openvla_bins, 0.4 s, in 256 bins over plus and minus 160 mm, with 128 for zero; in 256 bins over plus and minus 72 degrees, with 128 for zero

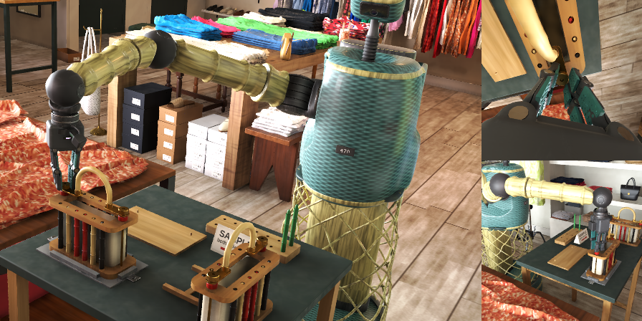R -431 46 1475, -11 93 36, -90 6 -43, 20. Base. Camera 801, 10 -93 -36

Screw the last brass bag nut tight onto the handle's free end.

128 128 127 120 201 156 0 128 128 128
